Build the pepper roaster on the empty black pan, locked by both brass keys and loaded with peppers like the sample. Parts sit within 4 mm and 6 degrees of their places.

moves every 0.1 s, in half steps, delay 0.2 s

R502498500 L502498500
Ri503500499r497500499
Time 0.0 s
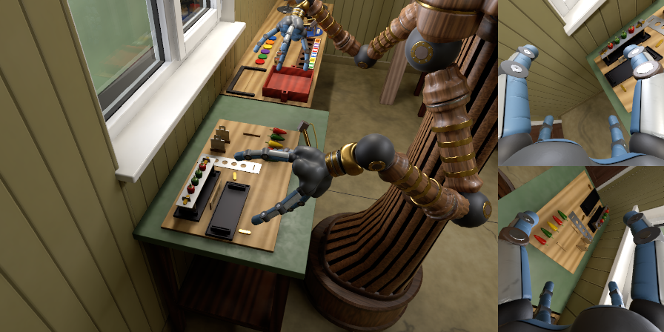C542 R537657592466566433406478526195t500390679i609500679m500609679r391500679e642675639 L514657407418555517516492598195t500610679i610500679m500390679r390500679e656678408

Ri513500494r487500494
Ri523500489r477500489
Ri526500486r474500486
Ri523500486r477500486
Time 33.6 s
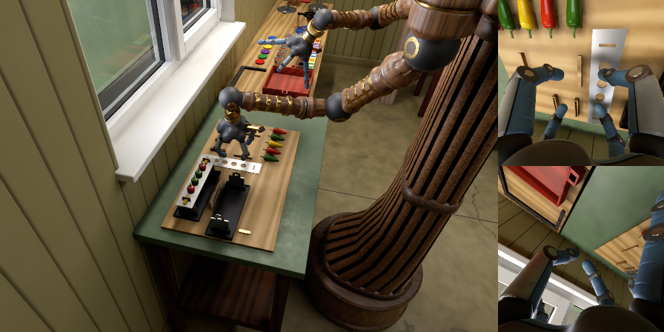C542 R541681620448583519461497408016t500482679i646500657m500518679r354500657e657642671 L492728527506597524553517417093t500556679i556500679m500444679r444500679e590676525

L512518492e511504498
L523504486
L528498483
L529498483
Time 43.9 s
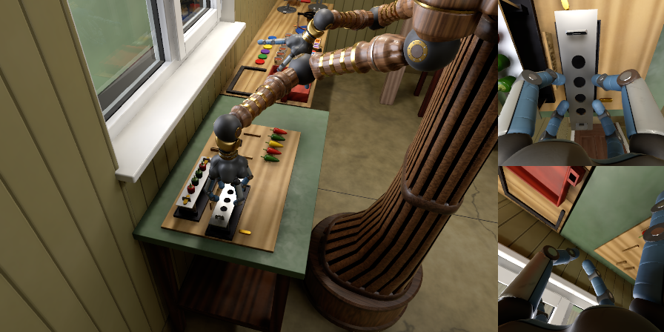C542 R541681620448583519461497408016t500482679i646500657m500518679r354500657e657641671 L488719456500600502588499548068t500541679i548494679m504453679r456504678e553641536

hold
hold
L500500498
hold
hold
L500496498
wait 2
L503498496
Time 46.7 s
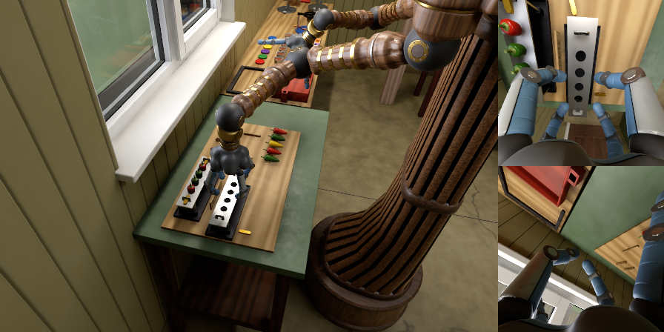C542 R541681620448583519461497408016t500482679i646500657m500518679r354500657e657641671 L489706454497600506580499560071t500544679i547500679m500453679r454500679e548633536

L512504478511464506500t500488500i489500500m500512500r512500500
L512504478511466506500t500489500i488500500m500512500r513500500
L512504478511466506500t500495500i488500500m500511500r507500500
L510504479511466506500t500496500i495500500m500506500r506500500
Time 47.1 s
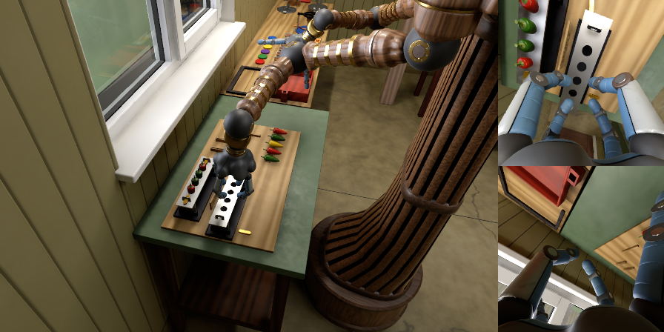C542 R541681620448583519461497408016t500482679i646500657m500518679r354500657e657641671 L491706449490599513561496579043t500530679i535500679m500467679r467500679e543629534

L512506478511466506500i495500500m500504500r504500500e476476488
L512506478511466506500t500497499i497500498m500503498r505500498
L512504478511466506500t500494497i491500496m500509496r510500496
L512504478509466506500t500499500i498500500m500501500r501500500
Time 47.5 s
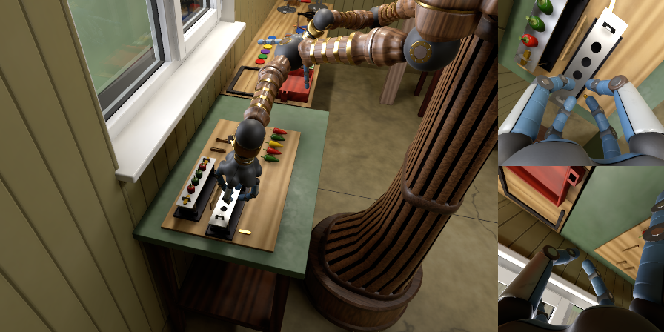C542 R541681620448583519461497408016t500482679i646500657m500518679r354500657e657642671 L493707445481597517538491592033t500526679i528500679m500474679r474500679e538624531

L512504480509466506500t500501501
L512504480511466506500
L512506480511466506500
L512506478511466506500t500501500e479476484
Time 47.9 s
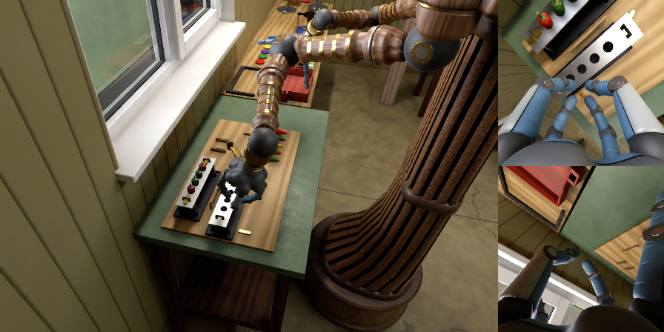C542 R541681620448583519461497408016t500482679i646500657m500518679r354500657e657642671 L495708441472594519513484598030t500525679i525500679m500475679r475500679e534621527

L512504480511466506500
L512504480509466506500
L512506480509466506500
L512508480511466506500
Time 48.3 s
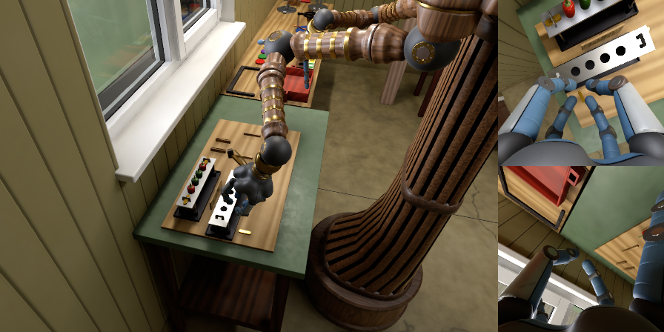C542 R541681620448583519461497408016t500482679i646500657m500518679r354500657e657641671 L497709437462591517488476596031t500526679i525500679m500475679r475500679e529616524

L512512480511466506500
L512520480509466506500
L511532482509470506500e485494479
L508542489505482505500e491506482
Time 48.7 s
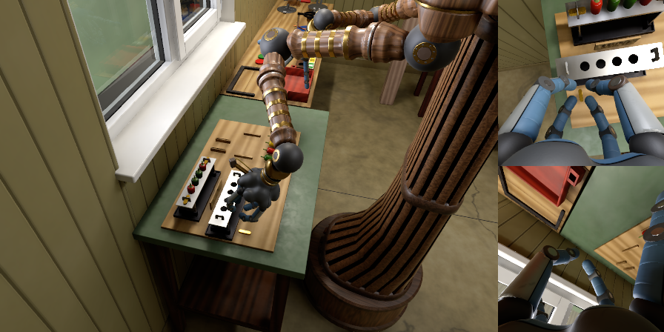C542 R541681620448583519461497408016t500482679i646500657m500518679r354500657e657641671 L499712433454588513464468588031t500526679i525500679m500475679r475500679e525613519

L503546494502494502500e501522492
L502530498
hold
L502498498
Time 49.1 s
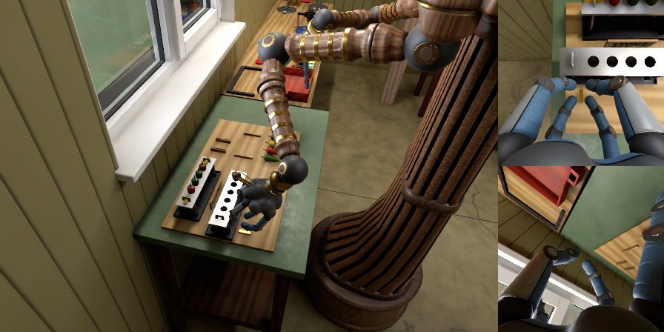C542 R541681620448583519461497408016t500482679i646500657m500518679r354500657e657641671 L499721431451586512458464583031t500526679i525500679m500475679r475500679e525616516

hold
hold
hold
L502518498500498498500
L502536498
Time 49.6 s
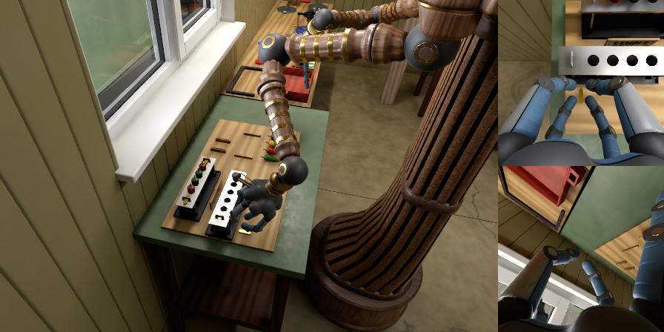C542 R541681620448583519461497408016t500482679i646500657m500518679r354500657e657641671 L500721431451586512458465584031t500526679i525500679m500475679r475500679e525616516

L503542496500498500500
L503542496
L504538499
L502532498
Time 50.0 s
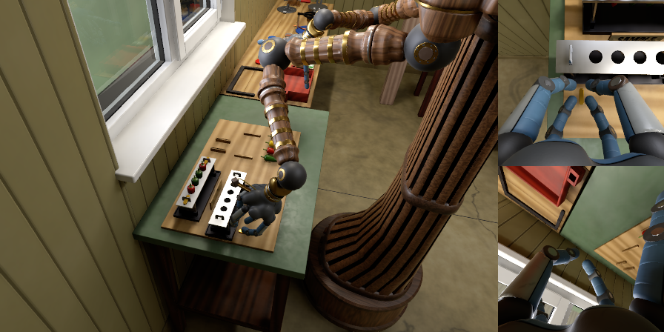C542 R541681620448583519461497408016t500482679i646500657m500518679r354500657e657641671 L500729431452587511456465583031t500526679i525500679m500475679r475500679e526621515

L502518498
hold
hold
Lt500497500i498500500m500503500r503500500
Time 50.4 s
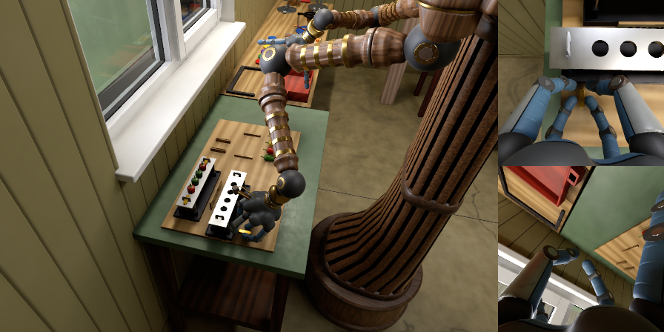C542 R541681620448583519461497408016t500482679i646500657m500518679r354500657e657641671 L500734431452587511456465583031t500526679i525500679m500475679r475500679e526624514

Lt500495500i495500500m500505500r505500500
L500500498r505500500
Lt500495500i495500500m500505500r506500500
L502500498t500495500i495500500m500505500r505500500
Lt500499500i499500500m500501500r502500500
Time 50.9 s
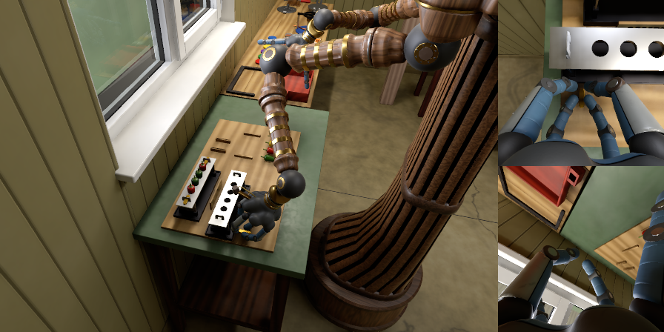C542 R541681620448583519461497408016t500482679i646500657m500518679r354500657e657641671 L500734431452587511456465583022t500521679i521500679m500479679r480500679e526624514

Lt500497498i495500497m500506497r506500497
Lt500498500i498500500m500502500r502500500
Lt500497499i496500498m500504498r504500498
Li497500499m499503498r504500498
Lt500498499m500504498
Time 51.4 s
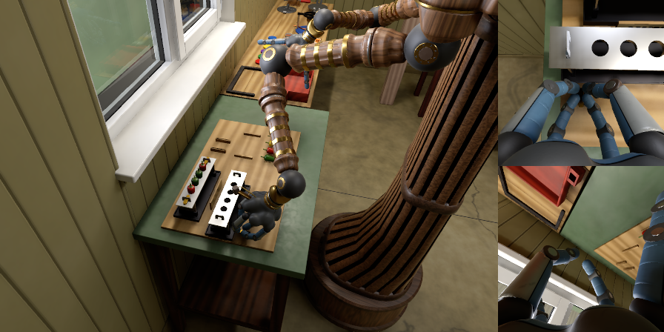C542 R541681620448583519461497408016t500482679i646500657m500518679r354500657e657641671 L500734431452587511456465583013t500516678i517500678m500484678r484500679e526624514

Lm499503499
L500502498
hold
hold
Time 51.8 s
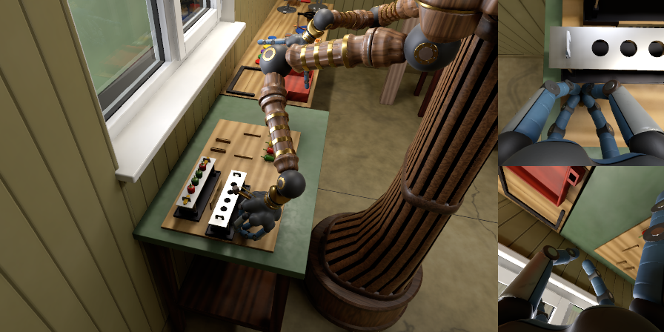C542 R541681620448583519461497408016t500482679i646500657m500518679r354500657e657641671 L500735431452587511456465583010t500514677i514500677m501485678r486502678e526625514

L502500498
hold
hold
hold
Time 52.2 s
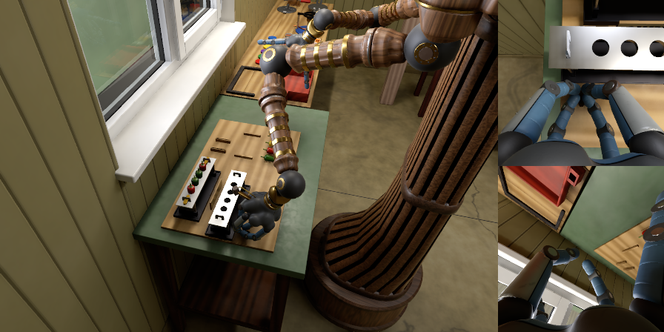C542 R541681620448583519461497408016t500482679i646500657m500518679r354500657e657641671 L500735431452587511456465583010t500514677i514500677m501485678r486502678e526625514

L511500496
L521500494e497500495
L523498494
L521498496
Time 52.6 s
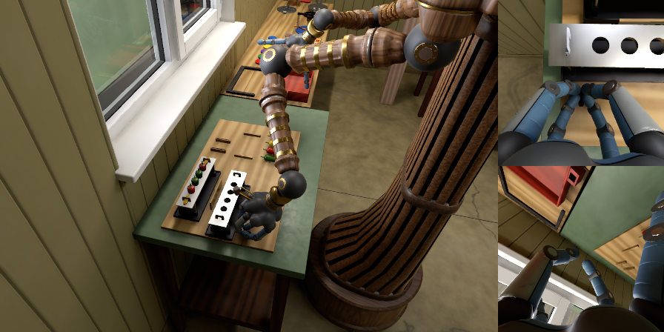C542 R541681620448583519461497408016t500482679i646500657m500518679r354500657e657641671 L502735431452587511456465583010t500514677i514500677m502485678r486502678e526625513

L515500497t500502501i502500501m498499500r500498500
L507498497t500506501i506500501m498495500r495498500
Lt500509501i509500502m499492501r491498501
Li508500502m499492501r491499501
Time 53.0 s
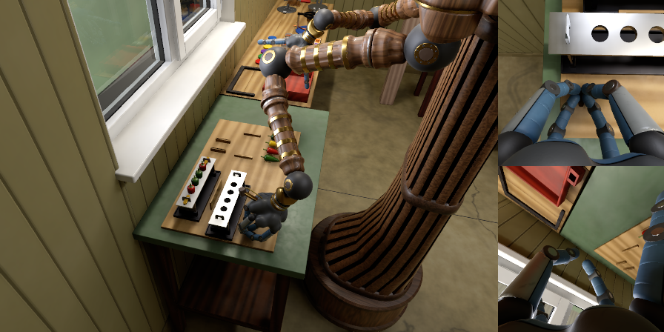C542 R541681620448583519461497408016t500482679i646500657m500518679r354500657e657642671 L505735430451587511456465583013t500516678i516500677m501484678r485501678e526626513

L500498498
Lr497500501
Lm500499500
hold
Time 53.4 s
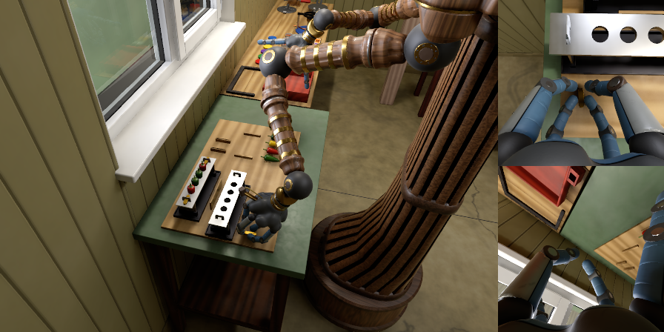C542 R541681620448583519461497408016t500482679i646500657m500518679r354500657e657642671 L505734430452587511456465583028t500523678i523500679m500476679r476500679e526626513

L502496500
L502476500
L500450500t500502500i503500500m500498500r499500500
L498430512494506497500
L495420528487512494500i502500500
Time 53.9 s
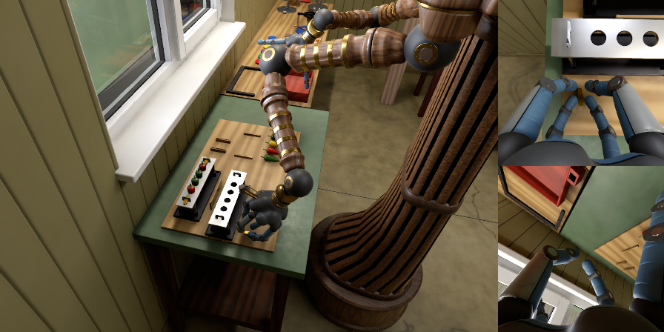C542 R541681620448583519461497408016t500482679i646500657m500518679r354500657e657642671 L505729430452587511456465583028t500524678i524500679m500476679r476500679e526622514

L492426543479516492500r499500500e541444587
L490440553475520489500
L488458557476524488500
L488470555478524486500
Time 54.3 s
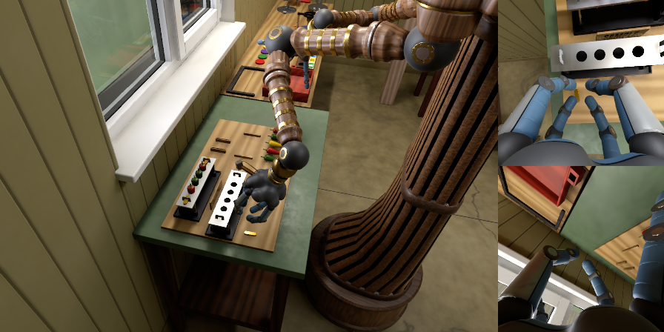C542 R541681620448583519461497408016t500482679i646500657m500518679r354500657e657642671 L503713439458591504465480592032t500525678i526500679m500474679r475500679e534611532

L488480553479524484500
L488486553479524484500
L488492553479524484500
L488494555479524484500
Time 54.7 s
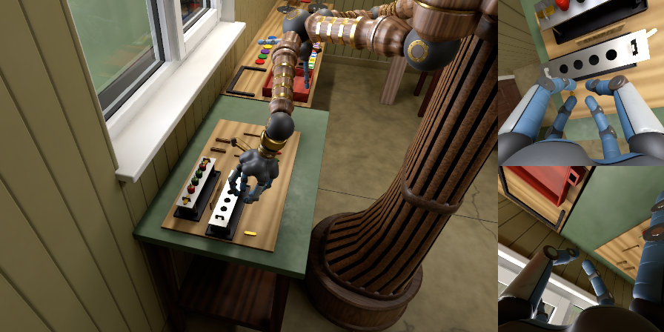C542 R541681620448583519461497408016t500482679i646500657m500518679r354500657e657642671 L501708451469595495482499598032t500525678i526500679m500474679r474500679e549606548

L488496555480524484500
L490496555481524482500e554488536
L490500553481524482500e549488531
L488500553481524482500e546494527
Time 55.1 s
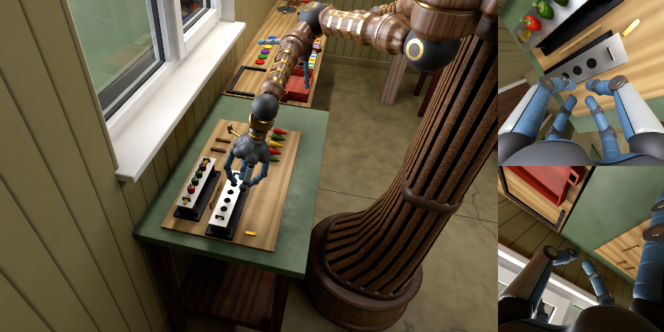C542 R541681620448583519461497408016t500482679i646500657m500518679r354500657e657642671 L499707464480597485502516599032t500525678i526500679m500474679r474500679e563604558

L488500555481524482500e545502522
L488500555481524482500e543506520
L488502553481524482500e538512515
L490504553481524482500e536518513
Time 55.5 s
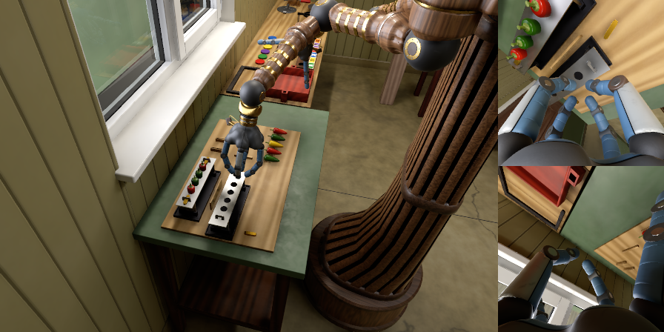C542 R541681620448583519461497408016t500482679i646500657m500518679r354500657e656642671 L496707476489596473523529593032t500525678i526500679m500474679r474500679e573603564

L490504553483524481500
L490506553483524481500
L488508553484524479500
L490514553486524477500
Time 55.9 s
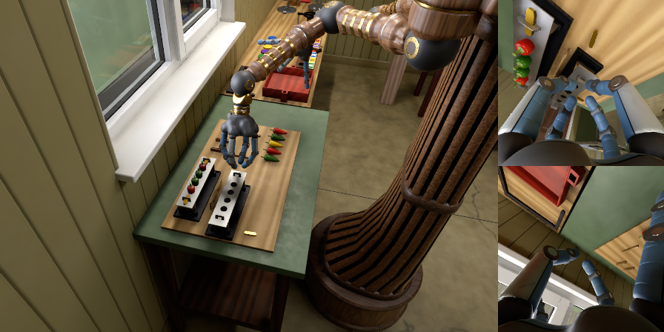C542 R541681620448583519461497408016t500482679i646500657m500518679r354500657e656642671 L494708488496592461545537581032t500525678i526500679m500474679r474500679e580608566

L491530549487520479500
L490544543489518482500e490538486
L496550524494510489500e486534485
L499548506499504496500e488532486
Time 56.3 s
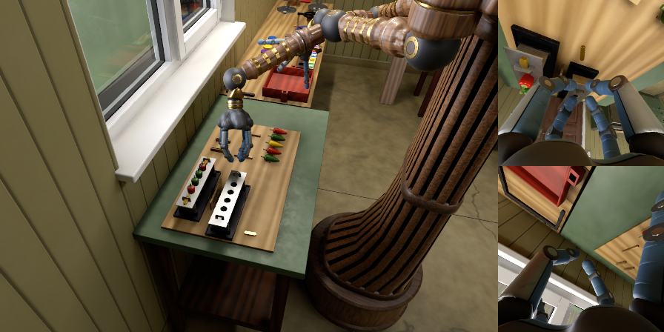C542 R541681620448583519461497408016t500482679i646500657m500518679r354500657e656642671 L492714499504587451563536569032t500525678i526500679m500474679r474500679e582616564

L500530498e494520491
L503508496e494504497
hold
hold
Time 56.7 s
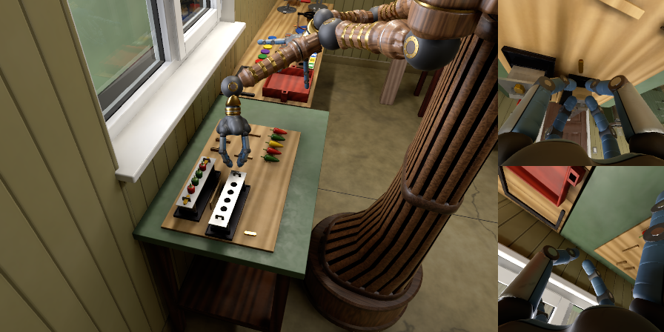C542 R541681620448583519461497408016t500482679i646500657m500518679r354500657e657642671 L491721500505586450565536567032t500525678i526500679m500474679r474500679e581620563

L500516498
L501534496502500500500
L501542496
L501540496
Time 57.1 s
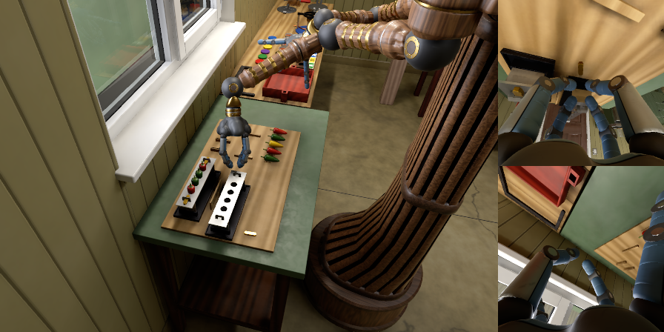C542 R541681620448583519461497408016t500482679i646500657m500518679r354500657e656642671 L492725500505587450565535567032t500525678i526500679m500474679r474500679e580622562

L503536496e492520488
L502530498502500502500e492514490
L500518498
hold
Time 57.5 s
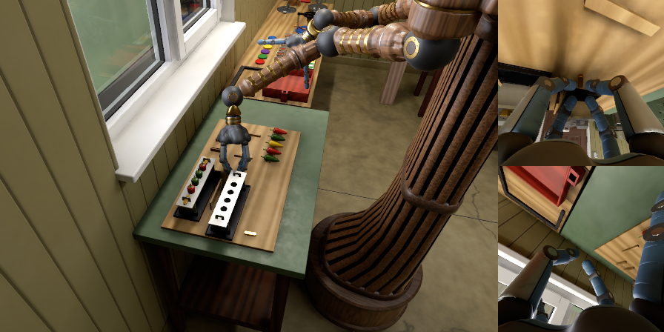C542 R541681620448583519461497408016t500482679i646500657m500518679r354500657e657641671 L491733500504587450565535567032t500525678i526500679m500474679r474500679e579626560

hold
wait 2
Lt500496500i495500500m500505500r506500500
L502500498
Lt500496501i495500500m500505500
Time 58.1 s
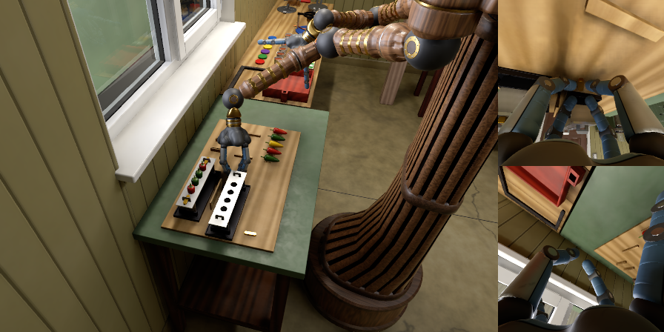C542 R541681620448583519461497408016t500482679i646500657m500518679r354500657e657641671 L491734500504587451565535568031t500525678i525500679m500475679r475500679e579627560

Lt500496501i494500500m500506500r506500500
Lt500495500i495500500m500505500
Lt500498499i497500499m500503499r504500499
Lt500496498i494500497m500506497r506500497
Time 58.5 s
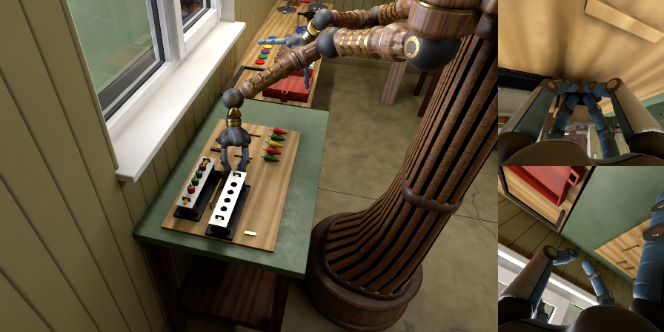C542 R541681620448583519461497408016t500482679i646500657m500518679r354500657e657641671 L492734500504587451565535568018t500519679i519500679m500481679r482500680e579627560

Lt500498500i499500500m500501500r501500500
hold
L501500496t500500501r498500501
hold
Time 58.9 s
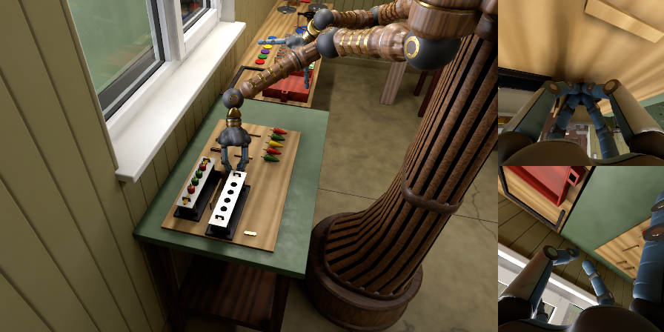C542 R541681620448583519461497408016t500482679i646500657m500518679r354500657e657641671 L491734500504587451565535568013t500516679i516500679m500484679r484500679e579627560

L500502498
hold
hold
L504500509
L507500519t500504501i502500500m500498500r497500500
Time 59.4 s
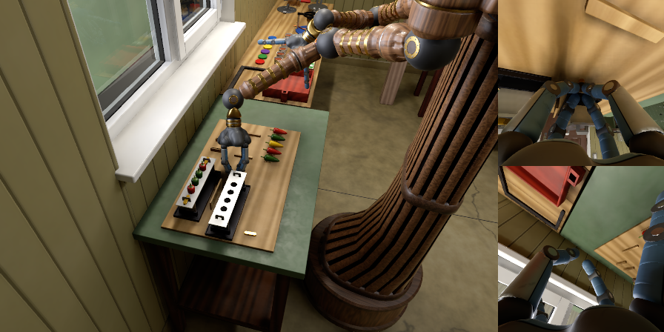C542 R541681620448583519461497408016t500482679i646500657m500518679r354500657e657641671 L491734500504587451565535568013t500515678i517500679m500483679r484500679e579627559

L505498515t500510500i508500500m500493500r492500500
Lt500511500i509501500
L501496496t500505500i507500500
Li502500500
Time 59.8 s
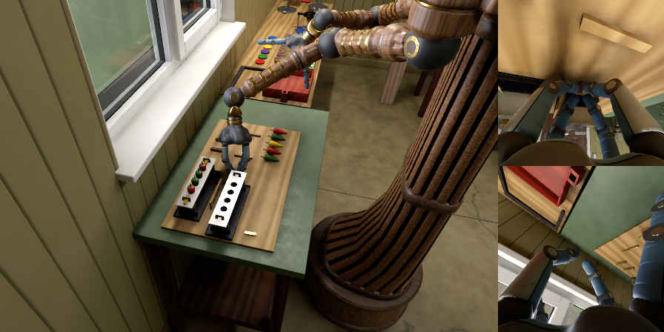C542 R541681620448583519461497408016t500482679i646500657m500518679r354500657e657641671 L492734503504587451565536567025t500524679i522500679m500479679r479500679e581627560

Lt500498500
hold
hold
L502474498
L502450498502500500500t500501500i501500500m500499500r499500500e500470512
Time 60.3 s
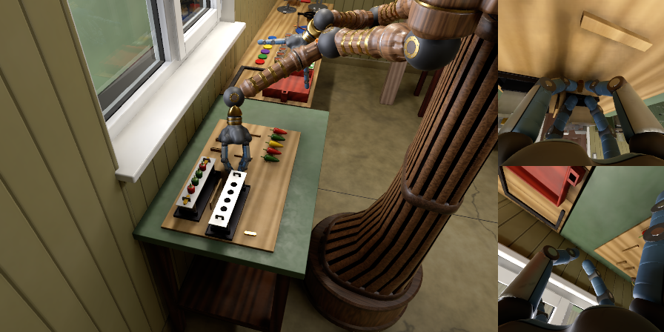C542 R541681620448583519461497408016t500482679i646500657m500518679r354500657e657641671 L492734503504587451565535568028t500524679i524500679m500476679r476500679e581627560

L501436496512500500500e493438519
L501436492524500502500
L502448490532500502500
L502464490534500502500
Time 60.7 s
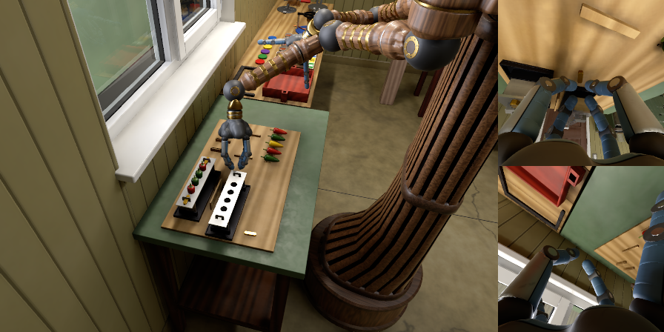C542 R541681620448583519461497408016t500482679i646500657m500518679r354500657e656642671 L492723503503590457565531570029t500525679i524500679m500476679r475500679e580614564

L500474490534500502500
L501482492536500502500e440436481
L501494492536500502500e438450474
L502508490532500502500e440470471
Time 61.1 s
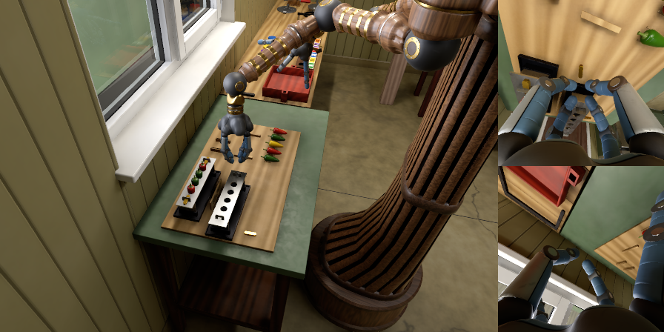C542 R541681620448583519461497408016t500482679i646500657m500518679r354500657e656642671 L492716503501598482564513575030t500525679i525500679m500475679r475500679e570598563

L501528492520500502500e458500476
L503540496e480524486
L502528500
L502508498
